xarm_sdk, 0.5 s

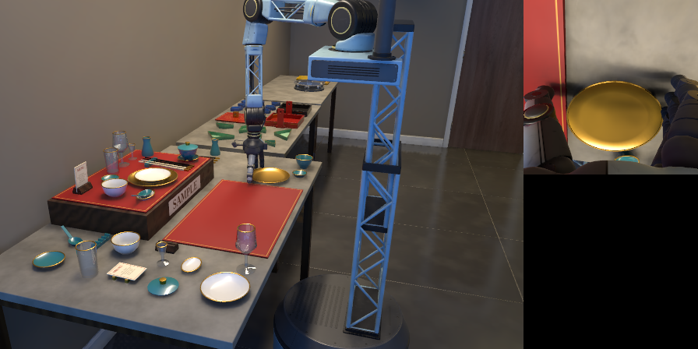R 487 -197 24, 0 3 -100, 14 -99 -3, 152, tips 0 -106 168, 30 103 170, 0 103 170, -30 105 169. Base. Camera -96 1778 826, 25 -90 -37, -96 -27 2
arm.set_servo_cartesian([487.4, -196.5, 23.8, -178.3, -0.2, 8.3])
arm.set_gripper_position(850)
arm.move_thumb(0.0, -105.9, 167.5)
arm.move_index(30.3, 103.3, 170.4)
arm.move_middle(0.0, 103.3, 170.4)
arm.move_ring(-30.3, 105.5, 169.1)
base.move(0.0, 0.0, 0.0)

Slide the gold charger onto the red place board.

arm.set_servo_cartesian([456.2, -189.8, 23.0, -177.6, 0.0, -16.7])
arm.move_thumb(0.0, -105.0, 167.9)
arm.move_index(30.3, 104.0, 169.9)
arm.move_middle(0.0, 104.0, 169.9)
arm.move_ring(-30.3, 100.7, 171.6)
